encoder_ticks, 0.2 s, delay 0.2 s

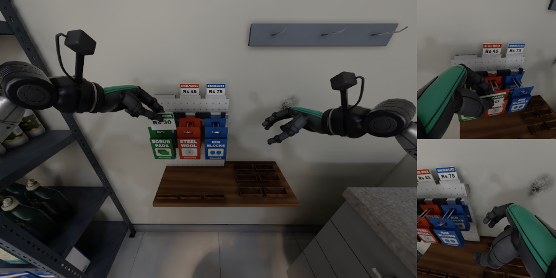R joints 43 60 -13 121 70 -60 61, 547 -182 303, 20 69 -70, 98 -15 14, 60, tips 15 10 124, 23 85 125, 7 84 125, -10 40 66, -21 39 59. L joints 59 54 -21 122 67 -69 65, 536 134 360, 20 -68 -71, -98 -9 -19, 0, tips 15 -39 124, 23 -53 125, 6 -53 125, -10 -43 56, -22 -42 51. Torso joints 198. Base. Head 0 22. Camera 175 0 516, 84 0 -54, 0 -100 0
2535,2728,1897,3423,2840,1364,2740,60,15,10,124,23,85,125,7,84,125,-10,40,66,-21,39,59,2720,2659,1805,3435,2811,1265,2791,0,15,-39,124,23,-53,125,6,-53,125,-10,-43,56,-22,-42,51,198,0,0,2048,2049,2300

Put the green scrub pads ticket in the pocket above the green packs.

2535,2727,1897,3422,2841,1364,2740,60,15,10,124,23,85,125,6,85,125,-10,40,66,-21,39,59,2884,2569,1764,3234,2829,1225,2677,0,16,-52,119,22,-46,122,5,-48,122,-10,-43,56,-22,-42,51,198,0,0,2048,2049,2300
